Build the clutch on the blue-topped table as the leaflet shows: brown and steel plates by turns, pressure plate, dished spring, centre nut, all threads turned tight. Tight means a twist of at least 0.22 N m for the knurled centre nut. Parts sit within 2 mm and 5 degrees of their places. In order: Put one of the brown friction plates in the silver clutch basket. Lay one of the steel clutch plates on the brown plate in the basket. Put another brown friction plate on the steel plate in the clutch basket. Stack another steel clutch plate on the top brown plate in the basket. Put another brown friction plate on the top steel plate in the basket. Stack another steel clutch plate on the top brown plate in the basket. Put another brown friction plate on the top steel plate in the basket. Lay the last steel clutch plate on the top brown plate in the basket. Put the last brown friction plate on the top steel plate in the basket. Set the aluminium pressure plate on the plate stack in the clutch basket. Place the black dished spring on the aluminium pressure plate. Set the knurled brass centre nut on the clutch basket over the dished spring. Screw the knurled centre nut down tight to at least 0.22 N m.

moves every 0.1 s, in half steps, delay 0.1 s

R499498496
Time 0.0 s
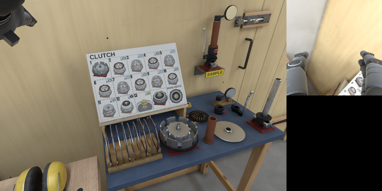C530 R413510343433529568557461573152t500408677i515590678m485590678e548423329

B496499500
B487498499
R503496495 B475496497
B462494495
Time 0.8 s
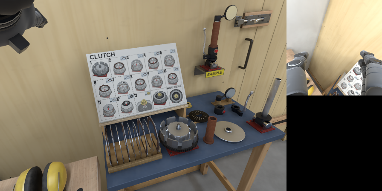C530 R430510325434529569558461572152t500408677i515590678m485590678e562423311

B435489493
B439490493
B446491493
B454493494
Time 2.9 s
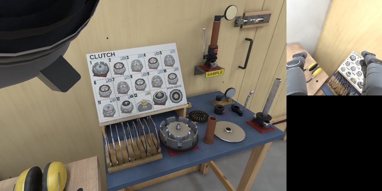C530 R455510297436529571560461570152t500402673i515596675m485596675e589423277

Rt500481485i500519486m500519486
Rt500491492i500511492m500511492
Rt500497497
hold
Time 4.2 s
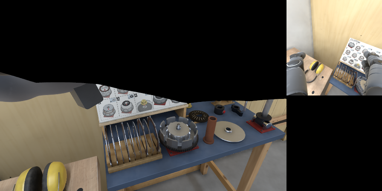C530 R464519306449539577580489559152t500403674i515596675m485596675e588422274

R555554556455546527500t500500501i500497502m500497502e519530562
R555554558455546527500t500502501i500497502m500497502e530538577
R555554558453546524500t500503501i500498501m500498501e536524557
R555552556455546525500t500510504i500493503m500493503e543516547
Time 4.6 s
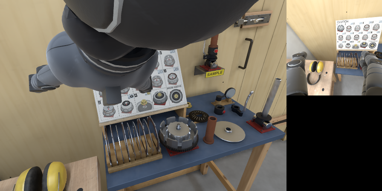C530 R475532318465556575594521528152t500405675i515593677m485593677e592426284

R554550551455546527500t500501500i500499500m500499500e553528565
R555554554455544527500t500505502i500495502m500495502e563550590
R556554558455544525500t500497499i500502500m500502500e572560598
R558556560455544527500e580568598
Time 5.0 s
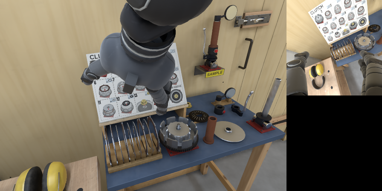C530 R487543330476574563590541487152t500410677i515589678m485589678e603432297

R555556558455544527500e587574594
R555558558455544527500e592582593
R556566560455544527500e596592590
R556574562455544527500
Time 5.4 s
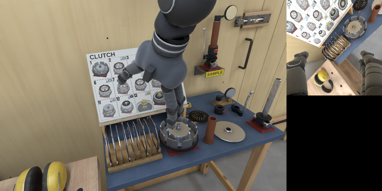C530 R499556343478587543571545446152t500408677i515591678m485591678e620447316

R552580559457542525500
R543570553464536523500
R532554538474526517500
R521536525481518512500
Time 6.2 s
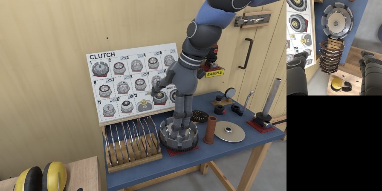C530 R512578359469593517533528410152t500408677i515591678m485591678e645474336

hold
hold
R497498495
R497496493
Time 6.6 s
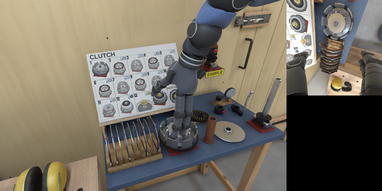C530 R513578359469594517533527410152t500408677i515591678m485591678e646474336

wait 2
R498496498
hold
R497500497500500502500
R493508503495500503500e506514508
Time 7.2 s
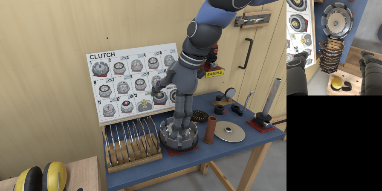C530 R512577359469594517534527410152t500408677i515591678m485591678e645474336

R490522510490498508500e513530513
R483540521482498514500
R477556530477496519500
R474564535474496523500
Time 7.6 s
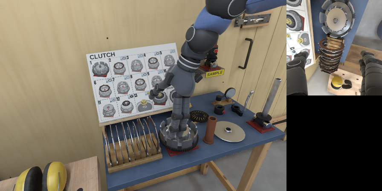C530 R510582361464593510533523408152t500408677i515591678m485591678e647480338

R474560533476496523500
R480546524481498518500
R486526515487498513500
R493510505
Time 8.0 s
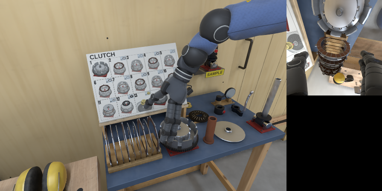C530 R505594367452587493533511406152t500408677i515591678m485591678e651497344

hold
hold
hold
R498516498
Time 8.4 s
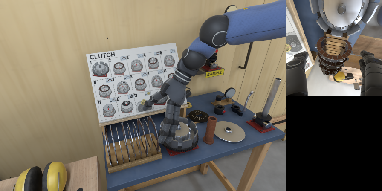C530 R504596368449586490533509406152t500408677i515591678m485591678e652501345

R498534500
R498556500e494532509
R500562502e494534509
R500554502e498534508
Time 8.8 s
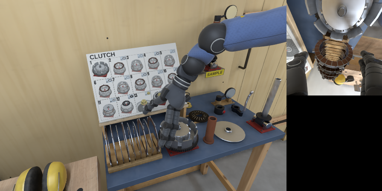C530 R504603369449586490533509406152t500408677i515591678m485591678e651504346

R500536500500502500500e499528506
R498514498e499516504
Re500508502
hold
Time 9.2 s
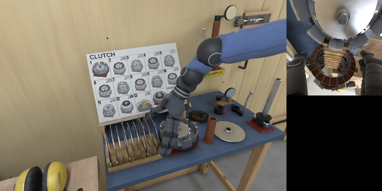C530 R504611369449586490533509406152t500408677i515591678m485591678e650509347

R498498498
Rt500495497m500504497
Rt500498498m500498500
Rt500515506m500488505
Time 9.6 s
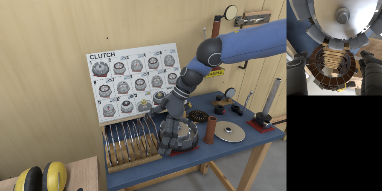C530 R504611369449586491533509406152t500407676i515591678m485591678e650509347

Rt500515506m500488504
Rt500515506m500488504
Rt500515505m500488504
Rt500515504m500487503
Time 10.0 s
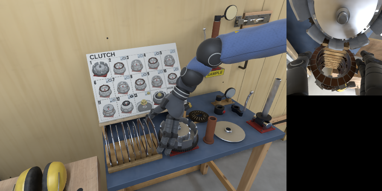C530 R504611369449586491532509406143t500419681i515591678m485580682e650509347

Rt500515504
Rt500516504
hold
hold
R499500494500498500500t500516504
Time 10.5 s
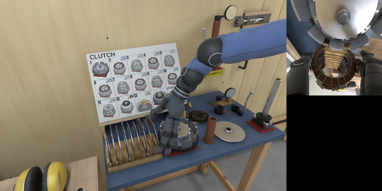C530 R504611370449585491532510406140t500423683i515591678m485580682e651509347

hold
hold
R501498494
R503496495
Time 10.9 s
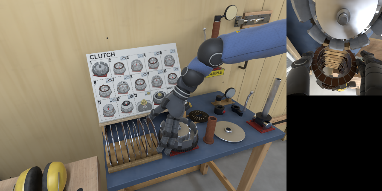C530 R504611370448585492532510406140t500424683i515591678m485580682e651509347

R501492494498498502500
R501486496
R501478494499498506500
R501472494498498508500
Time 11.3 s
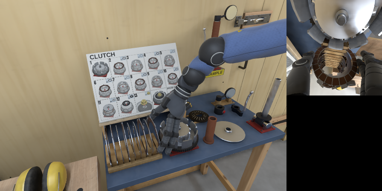C530 R504610369447585491532510406138t500426684i515591678m485582681e652509347

R502464492
R500450492
R500428490500498500500e508466492
R503416488502496498500e509452488
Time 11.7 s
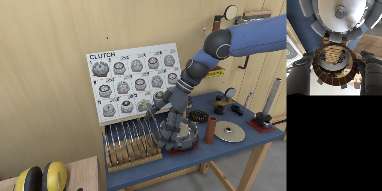C530 R505602368445583490532510406138t500426684i515591678m485583681e656507346

R510418490519482488500e484422482
R518440494538466476500e456400476
R519462498550456468500e433392470
R520482501553454465500e429400467
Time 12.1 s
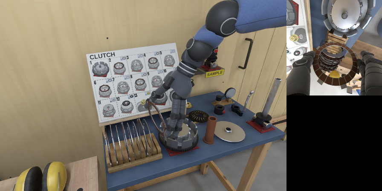C530 R508587367454589497548522415138t500426684i515591678m485583681e654492342

R524492503556452463500e428408465
R526496504557452464500e431414462
R528504502557452464500e433424462
R530512503557452464500
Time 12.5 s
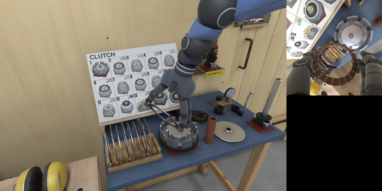C530 R513587369472594522579535449138t500426684i515591678m485583681e641472335

R534518504557452464500e445464479
R534520506557452464500e460494495
R534522506557454464500e461502499
R534524504557452464500e473524512
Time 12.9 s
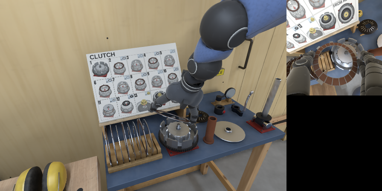C530 R521591372481582554597523499138t500426684i515591678m485583681e630464330

R534524504557452466500e493552529
R534530504553456467500e502568537
R526544504540468476500e503584542
R513556499526482485500e499586541
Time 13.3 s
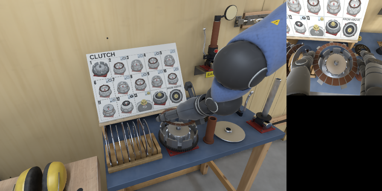C530 R527595374478565572595499530138t500426684i515591678m485583681e630471334

R504552499512492494500e492562527
R499536496e491534514
R499516496e496522509
R499504496502500500500e501516506
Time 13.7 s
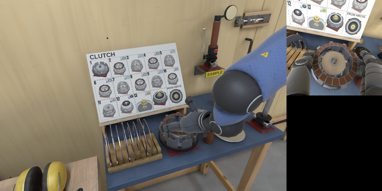C530 R528605374476561576593493535138t500426684i515591678m485583681e629482339

hold
hold
R497504497502498502500
R495510497501496504500
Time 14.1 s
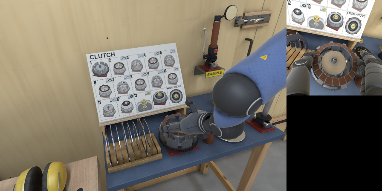C530 R528605374476560576593493535138t500426684i515591678m485583681e628483340

R497510497
hold
hold
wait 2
R500498498t500510502m500488503
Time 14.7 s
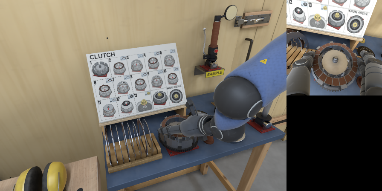C530 R528607374473559576593495537138t500426684i515591678m485583681e630485341

Rt500503501m500496501
R498500498t500499500i500501500m500501500
R498500498t500497499i500503499m500502500
Rt500497499i500504498m500503499
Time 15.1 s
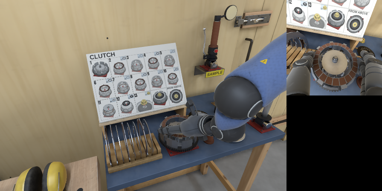C530 R528608374473559576593495537140t500425684i515591678m485584680e630486341

Rt500496499i500503498
Rt500497499m500502499
hold
Rt500494497m500503498
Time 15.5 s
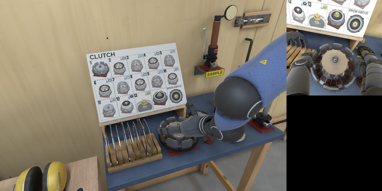C530 R528608374473559576593495537147t500421683i515595676m485587679e630486341

Rt500489495m500505498
Rt500487494m500506497
Rt500489495
Rt500493496
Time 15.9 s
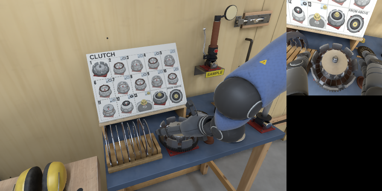C530 R528608374473559576593495537152t500411678i515595676m485592677e630486341

Rm500502499
R499494496t500502501i500495502m500497502
R499480496
R497460495500500502500
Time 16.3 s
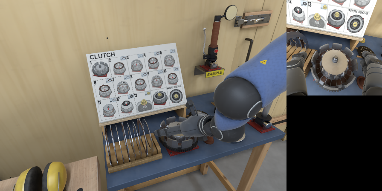C530 R528608374473559576593495537152t500405675i515594677m485594676e630486341

R493434494495506505500
R487420493485514513500
R472432487467528527500e531474489
R463458483452540540500e535498500
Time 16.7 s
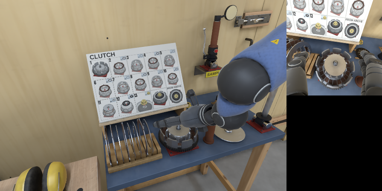C530 R527596373474562574594501533152t500408677i515591678m485591678e634479338

R459472482447546545500e537518508
R459476480444546547500e542534514
R457478480444546549500e550542515
R457482480444546549500
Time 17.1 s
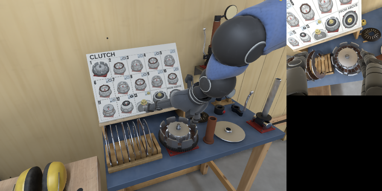C530 R519590369473578557594535496152t500408677i515591678m485591678e640480339

R456496478444544549500
R452508477444544549500
R452518477444546549500
R452522477446544547500e550594522
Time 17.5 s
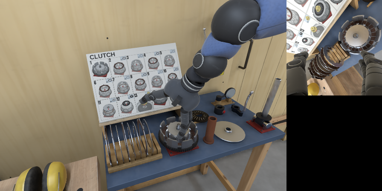C530 R510589364460585534569552449152t500408677i515591678m485591678e649492343

R457528482453538543500
R466530488461530534500
R480536499479516520500
R490534506
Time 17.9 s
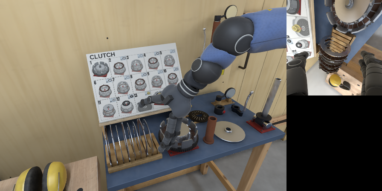C530 R501594361444581518536543417152t500408677i515591678m485591678e656509347

R497520505499500504500
hold
hold
hold
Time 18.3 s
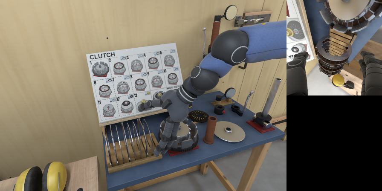C530 R500599362441579517532542415152t500408677i515591678m485591678e658515348

R497514503
R495532511
R494550517500500498500
R495556521e488532506
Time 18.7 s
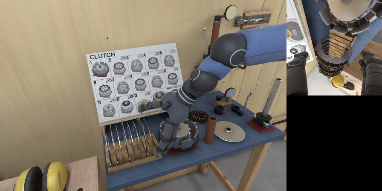C530 R499602363441579517532542415152t500408677i515591678m485591678e657517348

R496548518e493528505
R497530512502502500500
R499512504
hold
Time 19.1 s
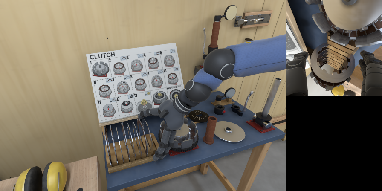C530 R498612367442580517532542415152t500408677i515591678m485591678e655522349

hold
Rt500496497m500502498
Rt500494497m500496501
Rt500515506m500488504
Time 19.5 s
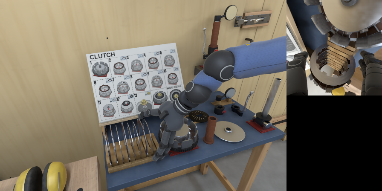C530 R498612367442580518532542415152t500407676i515591678m485591678e655522349

Rt500515506m500488504
Rt500515506m500488504
Rt500515505m500488503
Rt500515504m500488503
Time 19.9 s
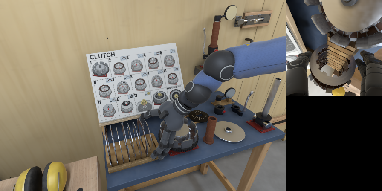C530 R498612368442580518532542415143t500419681i515591678m485579682e655522349

Rt500515504m500487503
Rt500516504
Rm500487503
Rt500516504
hold
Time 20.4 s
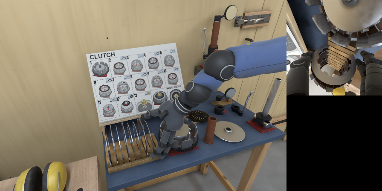C530 R498612368442579518531543415139t500424683i515591678m485579682e655522349

hold
R499500496
R501498496
R501494496
R501488496
R499480494
R499470494
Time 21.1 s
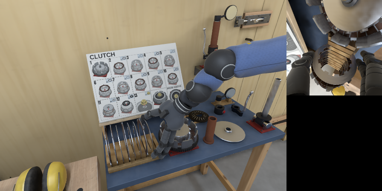C530 R499611367442579518532542415138t500426684i515591678m485581681e655522349

R500458492
R500446492
R501428488e506460493
R503414486503496497500e502444490
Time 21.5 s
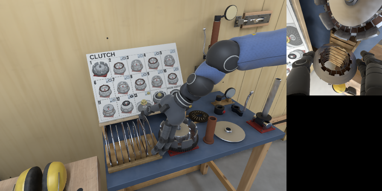C530 R499604366442579518532542415137t500426684i515591678m485582681e656518348

R514420491519486480500
R523440497535474463500
R528464502544466451500
R532484505549464446500
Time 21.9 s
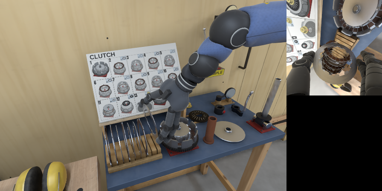C530 R502589365450583523545548425137t500426684i515591678m485582681e652502346

R536498506552464444500e414412474
R539504507552464444500e416420473
R543510508552464444500e414436474
R545518508552466444500e413452476
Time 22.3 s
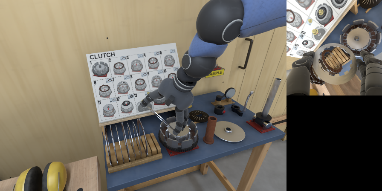C530 R510588368472585544578547459137t500426684i515591678m485582681e637484340

R545524508554464445500e411464478
R545526508551464446500e411474478
R547526509551464446500
R545530508551466448500e402494480
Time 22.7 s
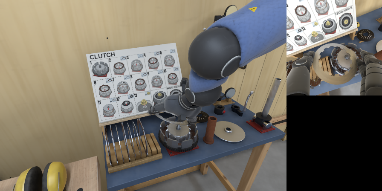C530 R520592371487572569598522496137t500426684i515591678m485582681e621475335

R532544503538476461500e395494474
R518556500522486476500e406506479
R506550499510496490500e438520494
R504536499
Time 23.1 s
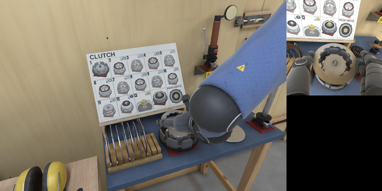C530 R527601373489554583598494517137t500426684i515591678m485582681e603473330

R502518498
hold
hold
hold
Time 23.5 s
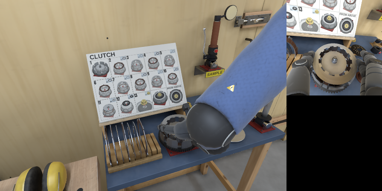C530 R528606374490553584598492517137t500426684i515591678m485582681e599476330

R497500495504498499500
R497502495506496499500
R497502495504496501500
R499498496
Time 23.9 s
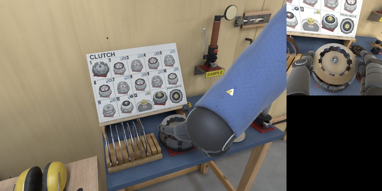C530 R527607373489551585598491518137t500426684i515591678m485582681e597477330

hold
hold
R498498498t500509502m500488503
R498500498t500503501m500496501
